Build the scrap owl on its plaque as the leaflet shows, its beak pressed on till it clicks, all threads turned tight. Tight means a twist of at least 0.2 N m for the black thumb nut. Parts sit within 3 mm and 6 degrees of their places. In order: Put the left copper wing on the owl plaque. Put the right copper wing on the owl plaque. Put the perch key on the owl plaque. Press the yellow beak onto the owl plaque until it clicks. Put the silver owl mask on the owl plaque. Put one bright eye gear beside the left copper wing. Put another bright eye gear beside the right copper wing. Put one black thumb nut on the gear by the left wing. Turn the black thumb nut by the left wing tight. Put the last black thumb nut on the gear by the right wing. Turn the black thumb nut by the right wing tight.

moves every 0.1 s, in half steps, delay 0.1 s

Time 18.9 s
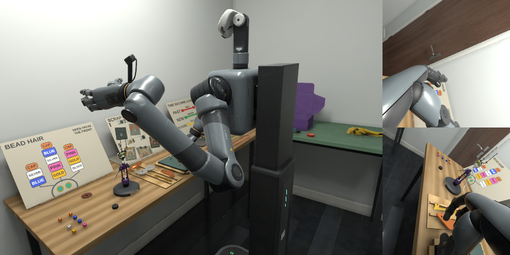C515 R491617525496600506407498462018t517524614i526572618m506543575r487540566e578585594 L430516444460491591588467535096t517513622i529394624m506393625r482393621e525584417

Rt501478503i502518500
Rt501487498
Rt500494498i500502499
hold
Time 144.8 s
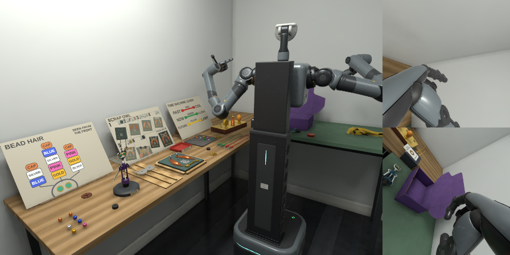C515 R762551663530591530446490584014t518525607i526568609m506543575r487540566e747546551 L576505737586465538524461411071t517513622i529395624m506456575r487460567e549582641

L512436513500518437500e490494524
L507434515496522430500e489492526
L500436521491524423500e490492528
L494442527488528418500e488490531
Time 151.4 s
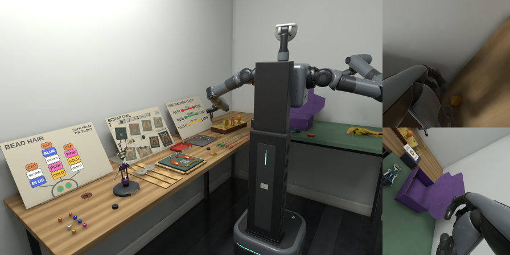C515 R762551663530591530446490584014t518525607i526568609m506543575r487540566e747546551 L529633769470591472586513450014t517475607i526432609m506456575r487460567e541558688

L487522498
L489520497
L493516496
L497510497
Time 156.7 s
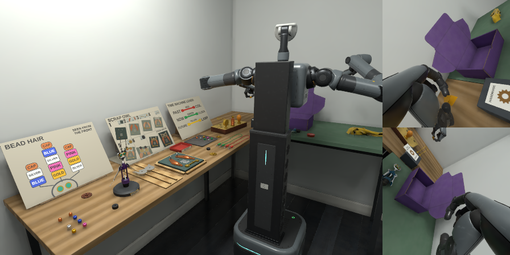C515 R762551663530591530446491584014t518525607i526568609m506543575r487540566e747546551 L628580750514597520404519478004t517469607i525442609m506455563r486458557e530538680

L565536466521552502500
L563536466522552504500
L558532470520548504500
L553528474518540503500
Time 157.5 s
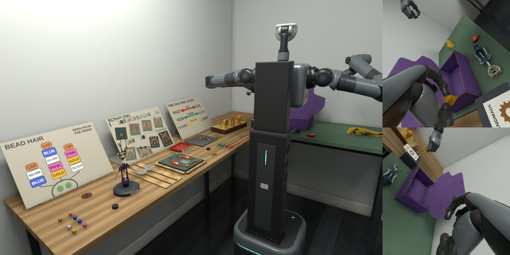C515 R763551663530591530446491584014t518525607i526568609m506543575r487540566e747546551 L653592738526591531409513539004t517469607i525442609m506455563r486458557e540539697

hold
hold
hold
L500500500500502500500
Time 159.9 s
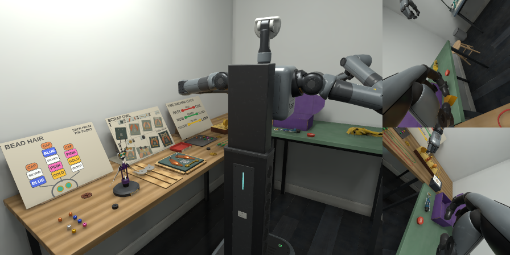C515 R715551599530590530445490583014t518525607i526568609m506543575r487540566e700546486 L606593672527591531409513539004t517469607i525442609m506455563r486458557e493540631

B501500521
B500500527
R496498499 B500500533
R499500502 L498500501 B500500538
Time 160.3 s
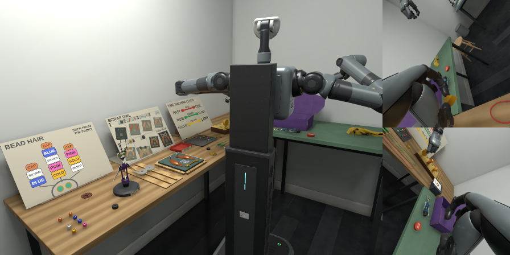C515 R711551607528591532440490579014t518525607i526568609m506543575r487540566e704546493 L597593673525591532407513533004t517469607i525442609m506455563r486458557e488540627

B500500543
B500500548
B500500553
B500500559
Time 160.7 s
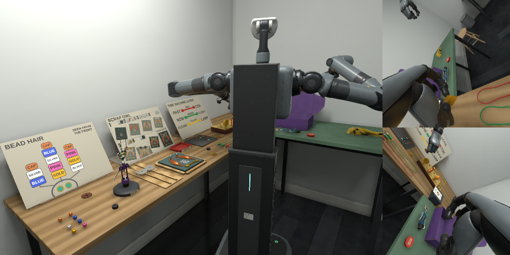C515 R701551625523591536430490570014t518525607i526568609m506543575r487540566e709546509 L579593674520591535403513520004t517469607i525442609m506455563r486458557e478540613

R498500501 L498500499 B500500563
B500500567
B500500571
B500500574
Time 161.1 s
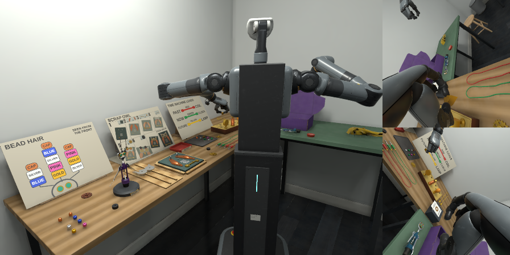C515 R682551646516591539417490555014t518525607i526568609m506543575r487540566e712546533 L553593670513591539401513501004t517469607i525442609m506455563r486458557e466540591

R498498499 B500500577
B500500580
B500500582
R500500500 B500500583
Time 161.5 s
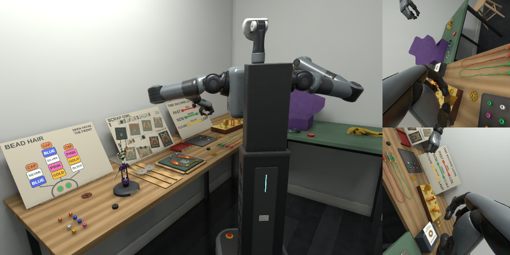C515 R654551666506591542406490534014t518525607i526568609m506543575r487540566e711545563 L523593659503591541404513477004t517469607i525442609m506455563r486458557e457540563

B500500584
L499498498 B500500585
L499498498500498500500 B500500585
B500500584
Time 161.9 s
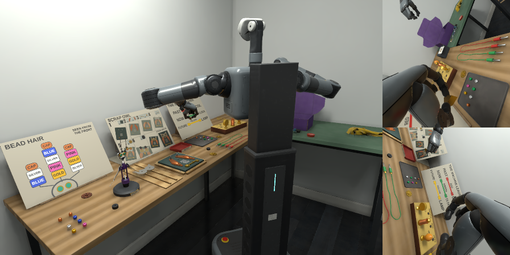C515 R619551679495591542401490509014t518525607i526568609m506543575r487540566e701545595 L494593639493591540413513453004t517469607i525442609m506455563r486458557e456539529

B500500583
L500500500 B500500581
B500500580
B500500577
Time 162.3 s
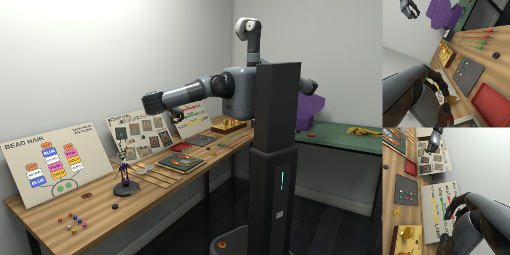C515 R584551684485591540402491484014t518525607i526568609m506543575r487540566e683545622 L473593614483591537428513432004t517469607i525442609m506455563r486458557e463539497

B500500574
B500500570
B500500567
B500500562
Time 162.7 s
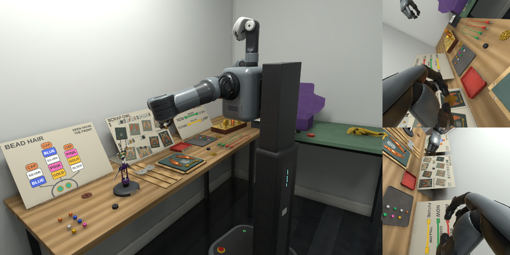C515 R552551680476591535408491463014t518525607i526568609m506543575r487540566e662545642 L459593587475591532444513418004t517469607i525442609m506455563r486458557e476539471

B500500558
B500500553
R502500501 L501500502 B500500548
B500500541
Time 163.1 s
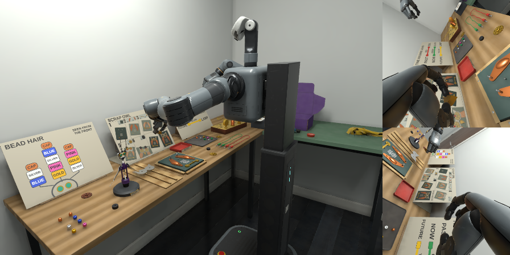C515 R528551672471591531416491447014t518525607i526568609m506543575r487540566e642545655 L453593564470591527460513410004t517469607i525442609m506455563r486458557e490539452

B500500536
B500500530
L501500502500502500500 B500500525
B500500518
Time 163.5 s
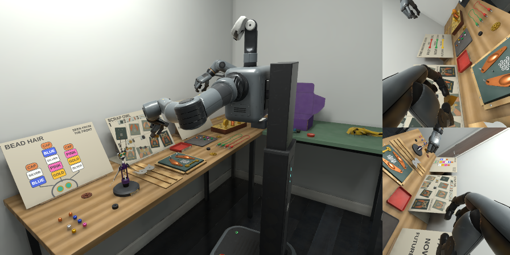C515 R514551666468591527422491439014t518525607i526568609m506543575r487540566e629546661 L451593551467591524469513406004t517469607i525442609m506455563r486458557e501540442

R502500501 L501498502 B500500512
hold
hold
hold
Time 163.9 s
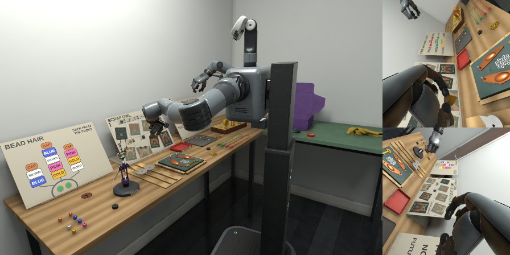C515 R511551663467591526424491436014t518525607i526568609m506543575r487540566e624546662 L451593547467591523472514405004t517469607i525442609m506455563r486458557e504540439

Li500508495
hold
hold
L512512511500502500500
L526526525500504500500
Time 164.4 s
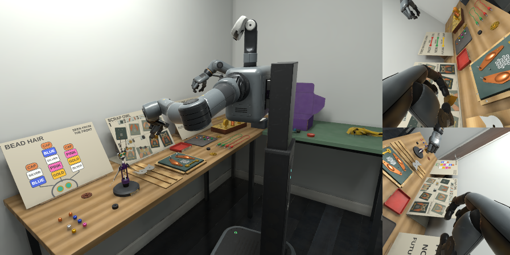C515 R511551664467591526423490436014t518525607i526568609m506543575r487540566e624546662 L451593547467591523471514405004t517469607i525442609m506455563r486458557e504540439

L541538538501506498500
L549546546501506498500
L555554552500508500500
L560560555500508500500
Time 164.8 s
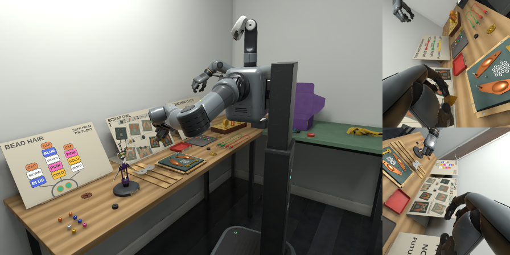C515 R511551664467591526423491436014t518525607i526568609m506543575r487540566e624546662 L459601555469592524468514406004t517469607i525442609m506455563r486458557e502547442

L560564555502508499500
L557568552502508499500
L546570541501508498500
L531566528501508498500
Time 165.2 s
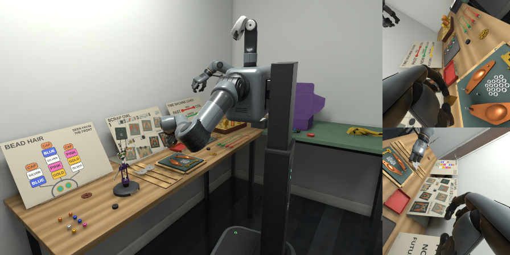C515 R511551664467591527423491436014t518525607i526568609m506543575r487540566e624546662 L472615567471592527462514409004t517469607i525442609m506455563r486458557e503563450

L515556514
L506544505
L502524499
hold
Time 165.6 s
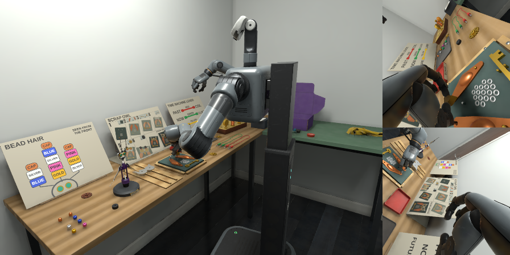C515 R511551664467591526423491436014t518525607i526568609m506543575r487540566e624546662 L477628571473592528459515410004t517469607i525442609m506455563r486458557e505570454

hold
hold
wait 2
L498500499
hold
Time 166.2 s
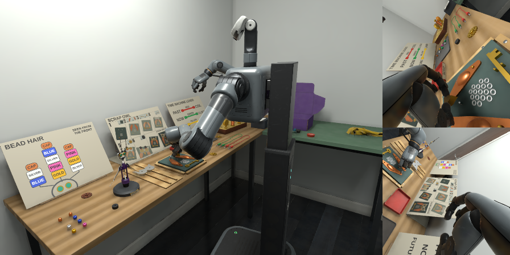C515 R511551664467591526423490436014t518525607i526568609m506543575r487540566e624546662 L477629571473592528459515410004t517469607i525442609m506455563r486458557e505570454

hold
hold
L506508498498500501500
L508516498498502501500
L505516496498502501500
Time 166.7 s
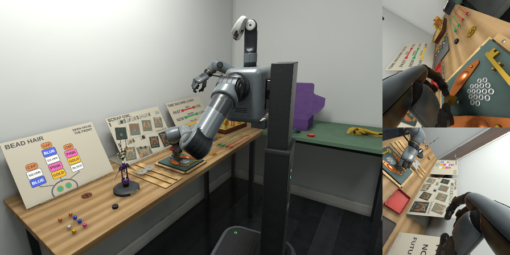C515 R511551664467591526423490436014t518525607i526568609m506543575r487540566e624546662 L477630570473592527459514410004t517469607i525442609m506455563r486458557e505571454

L502510499
hold
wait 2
L499500498
L499502498499500498500
